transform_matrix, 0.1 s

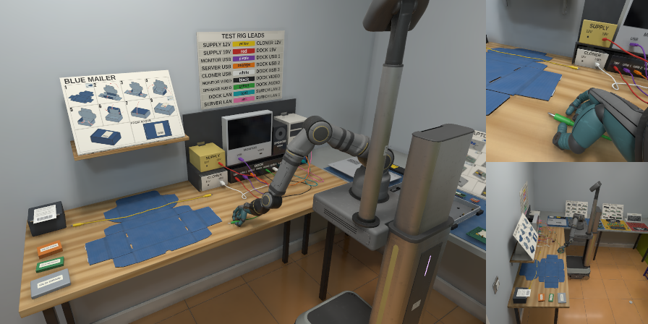R 338 456 -5, 11 57 -82, 98 -19 0, 10, tips 15 23 90, 15 55 91, 5 37 62. Base. Camera -639 969 753, 80 -45 -40, -50 -87 -1
matrix: 0.152 0.982 0.113 0.338 0.803 -0.189 0.565 0.456 0.577 0.005 -0.817 -0.005; gripper: 0.010; thumb: 0.015 0.023 0.090; index: 0.015 0.055 0.091; middle: 0.005 0.037 0.062
base: 0.000 0.000 0.000

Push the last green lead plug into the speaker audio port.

matrix: 0.152 0.982 0.111 0.337 0.804 -0.189 0.564 0.456 0.575 0.004 -0.818 -0.008; gripper: 0.007; thumb: 0.015 0.027 0.091; index: 0.015 0.052 0.092; middle: 0.005 0.037 0.061
